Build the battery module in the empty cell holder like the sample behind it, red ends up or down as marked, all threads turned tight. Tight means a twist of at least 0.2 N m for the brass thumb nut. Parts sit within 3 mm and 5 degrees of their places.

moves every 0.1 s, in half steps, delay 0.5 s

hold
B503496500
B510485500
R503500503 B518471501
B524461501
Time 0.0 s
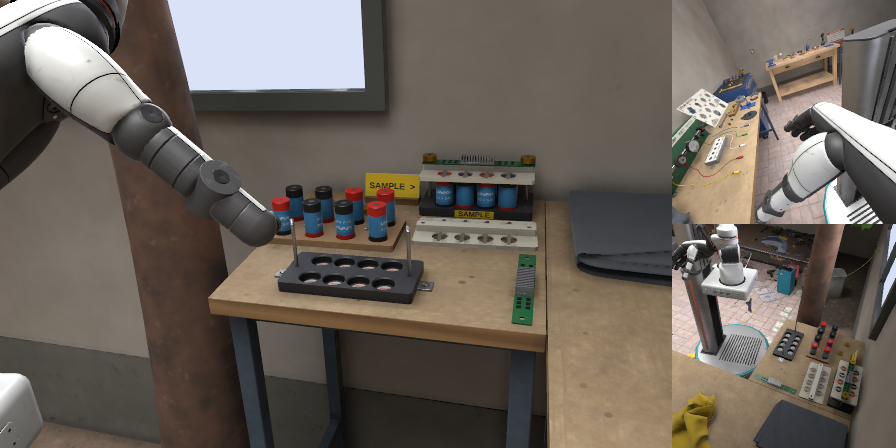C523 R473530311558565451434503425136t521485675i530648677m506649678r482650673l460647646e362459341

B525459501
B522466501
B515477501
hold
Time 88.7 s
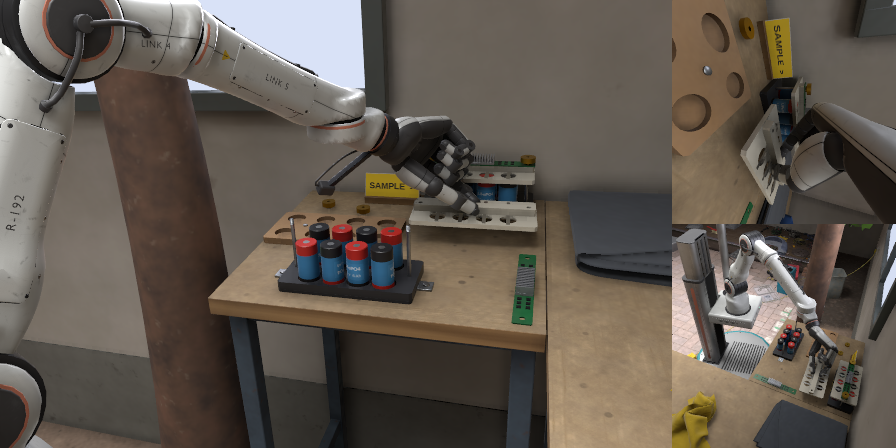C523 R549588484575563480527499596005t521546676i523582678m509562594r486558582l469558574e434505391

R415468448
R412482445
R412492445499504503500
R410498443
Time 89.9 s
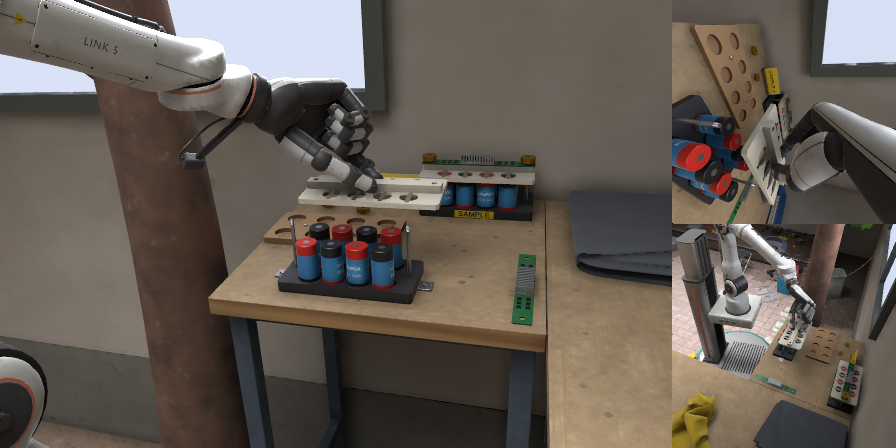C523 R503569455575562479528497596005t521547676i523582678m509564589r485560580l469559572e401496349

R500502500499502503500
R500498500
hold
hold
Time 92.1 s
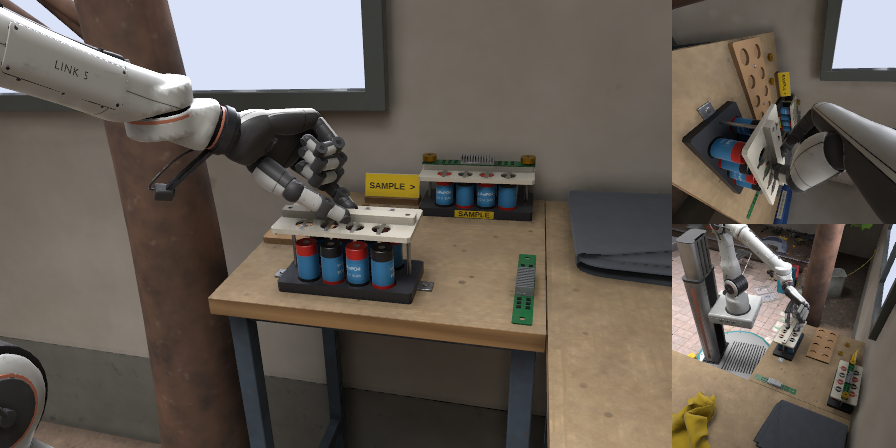C523 R497578451575563478529498596005t521547676i523582678m509564589r485560580l469559572e401497347

R500510500
R500510500
R498510501
R498508501
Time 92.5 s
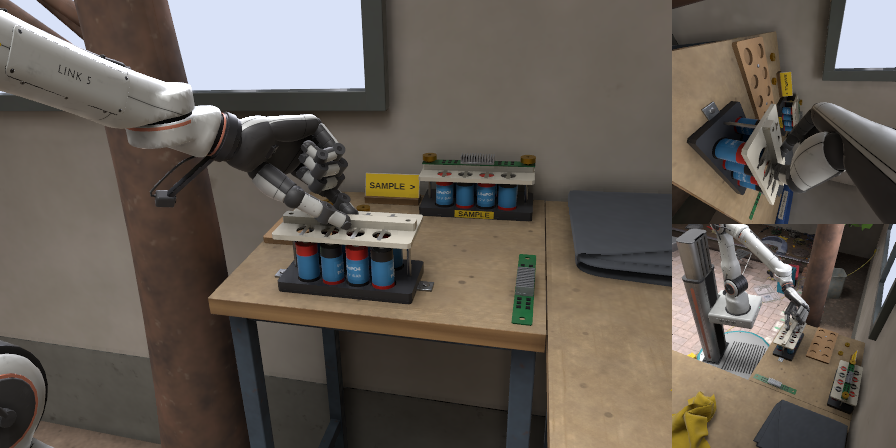C523 R497581451575563478529498596005t521547676i523582678m509564589r485560580l469559572e401496348

R500506500
R499504498
R499502498
hold
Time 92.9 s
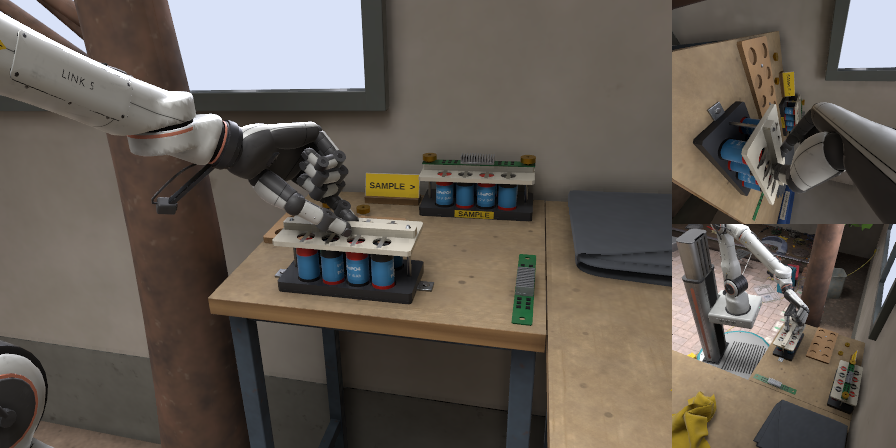C523 R497583451575563478529498596005t521547676i523582678m509564589r485560580l469559572e402496349

hold
R500502500t501509497i501491497
Rt501500500i500499500
Rt500499500i500501500
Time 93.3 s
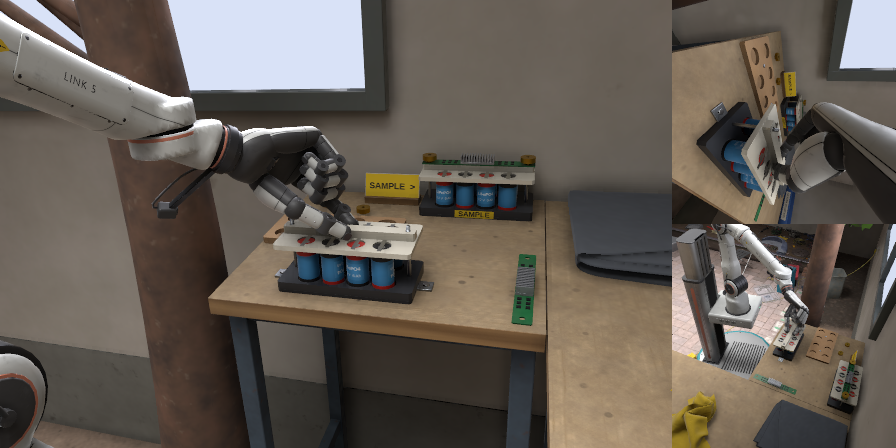C523 R497584451575563478529498596005t521547676i523582678m509564589r485560580l469559572e402496349

Rt500499500i500502500
Rt500498500i500502500
Ri500503500
Rt501491500i499512500m500497504r500500504l501498504
Rt501491500i499517500m500499505r500498505l500498504
Rt501492500i499516499m500498511r501496506l501497508
Rt501495500i499505500m500501507r500498508l500499505
Ri500499500m500500509l501500505
Rt502497501i500496501m500499505r500500506l501500502
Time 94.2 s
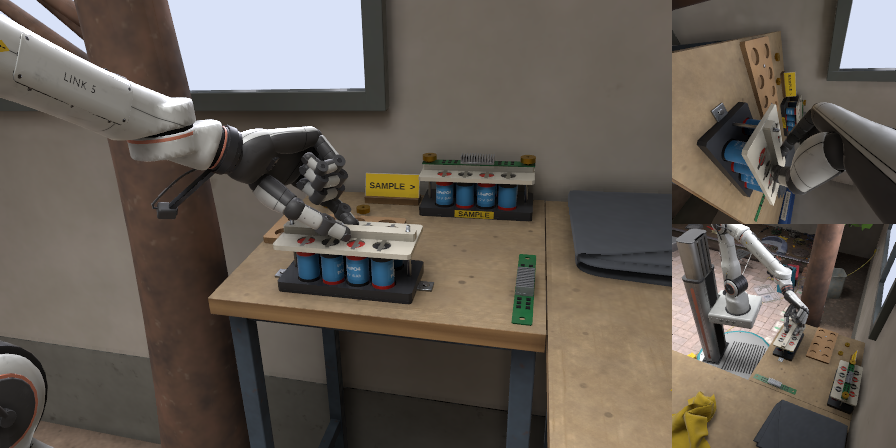C523 R497584451575563478529498596012t521542676i522587678m509564590r485560580l469559573e402496349

Rm500499505l501500502
Rr500500503l500500502
Rt502501500i500498499l501499503
Rt502506499i501493498m500501499r500500499l501499500
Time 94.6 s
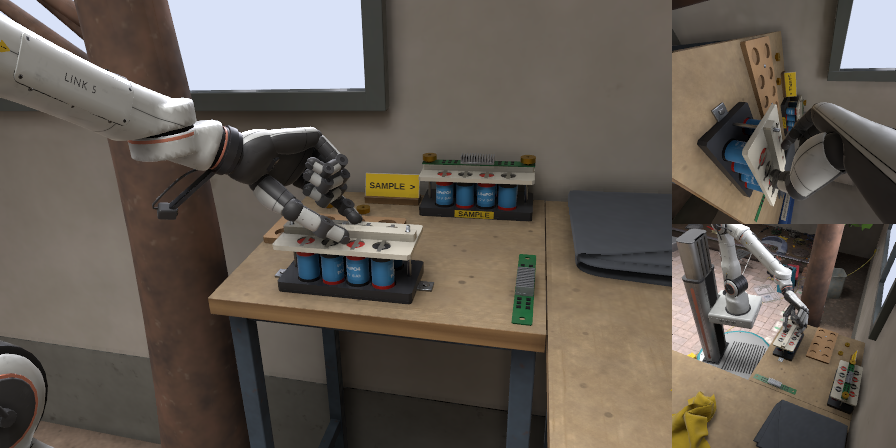C523 R497585451575563478529498596025t520535676i521601678m509562600r486557590l469556581e402496349

R501492497t502508498i501491498m500500495r500500496l501501496
R501480497t501499501i499501501m499501501r500500501l500500501
R506468498t500496501r500500502
R516462497m500500503l500500503
R528468495m500500501l500500501
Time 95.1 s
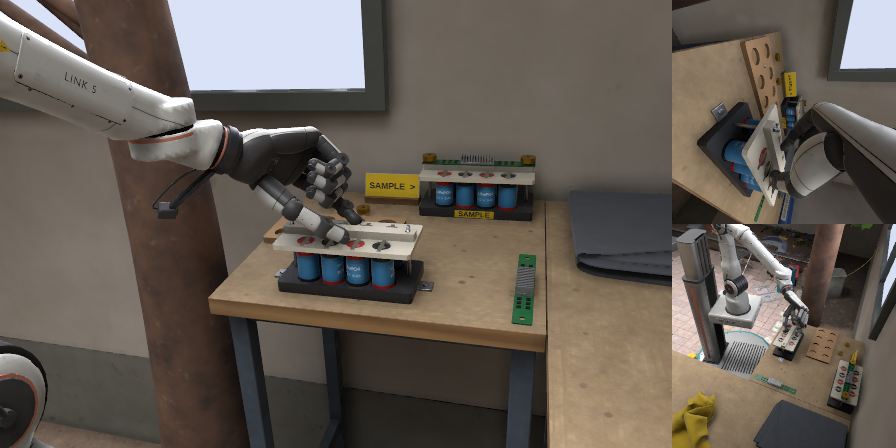C523 R497584451575563478529498596023t520535676i522597678m509561605r486557594l470556584e402496349

R535486493m500500501
R531496492
R515500495l501500500
hold
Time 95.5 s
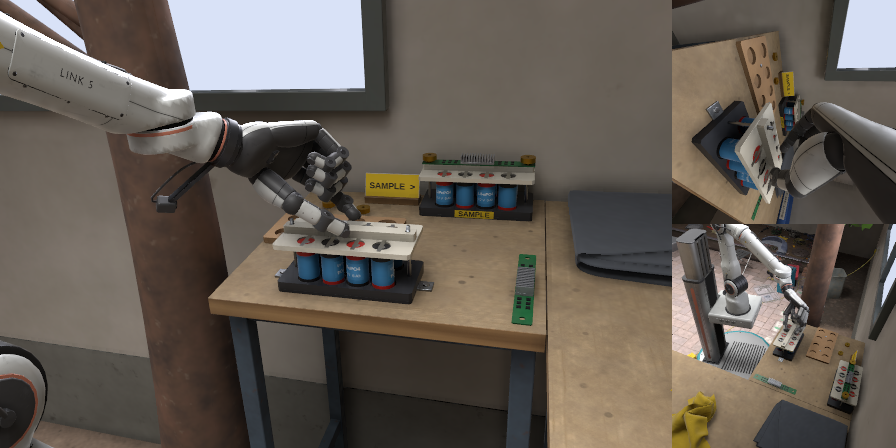C523 R498580451575563478529498596022t521536677i521597678m509562605r486557594l470555584e401496347

hold
hold
Rt500495501i500507501
Rt500479503i499524503
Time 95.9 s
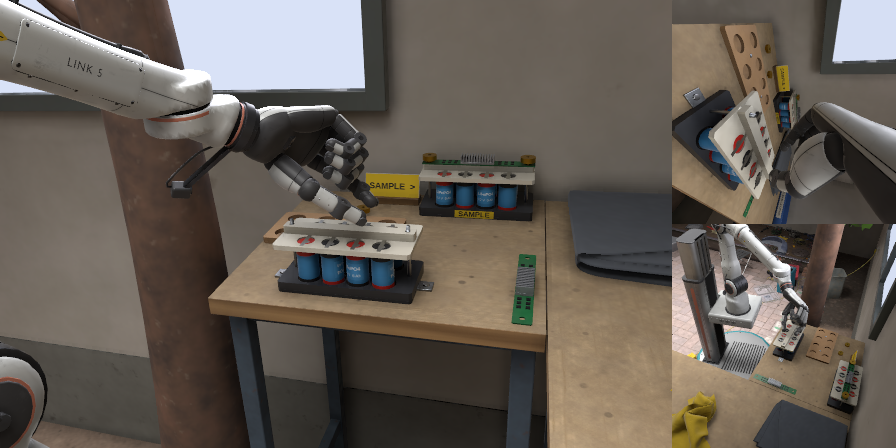C523 R504577450575563478529499596023t521535677i521598678m509562605r486557594l469556585e401496349

Rt500465502i499535501
Rt501461499i501541496
Rt501473497
Rt500482496i501515496
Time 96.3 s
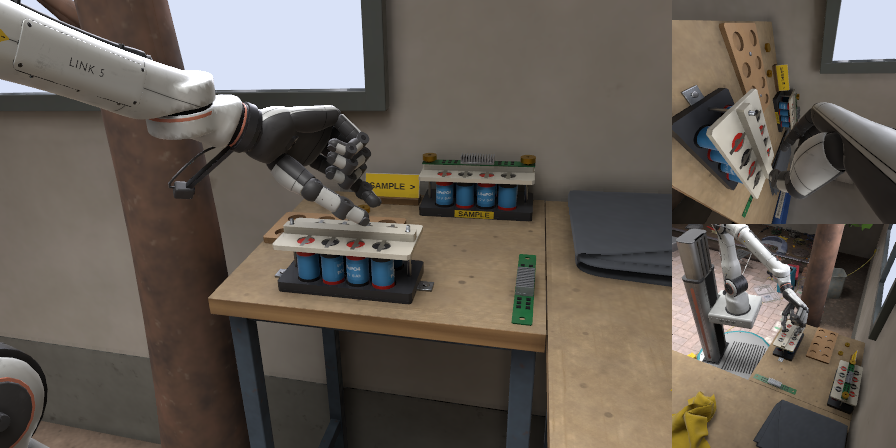C523 R504577450575563478529498596023t521535677i521598678m509562605r486557594l470556585e401496349

Ri500505499
hold
hold
hold
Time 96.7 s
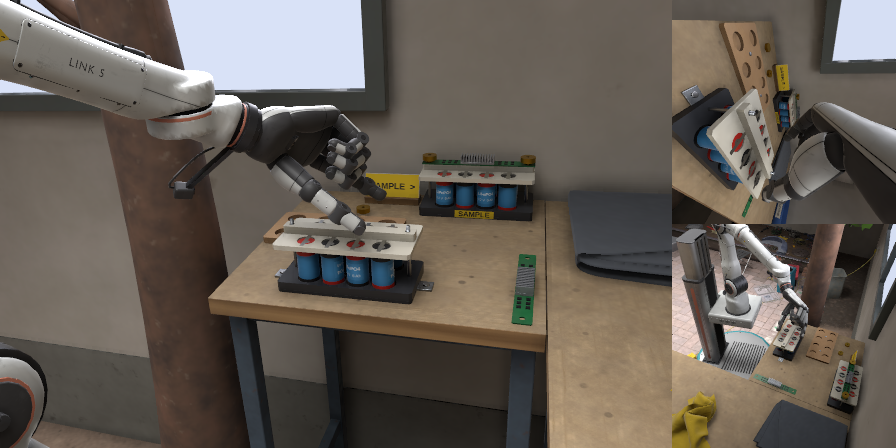C523 R504577450575563478529498596083t522497678i521639679m509562606r486557594l470556585e401496349

hold
R506490500501506502500t500507501i500497501
R514482498501514504500t500512501i500492502
R527482498502520506500t500515501i500487502
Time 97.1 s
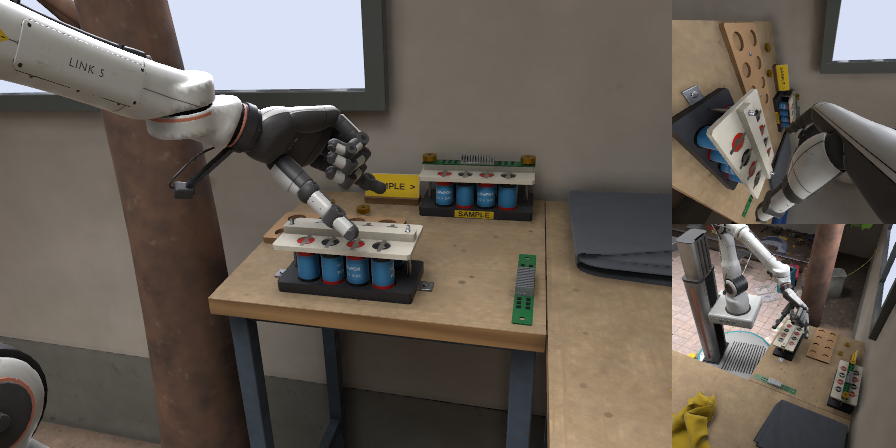C523 R504577450575563478529498596099t521485675i522649676m509562606r486557594l470556585e401496349

R536486494502524506500t500513500i500485501
R546490493502528506500t500512500i500488500
R552492491504532507500t500513500i500490500
R554496491504532507500t500514500i500489500
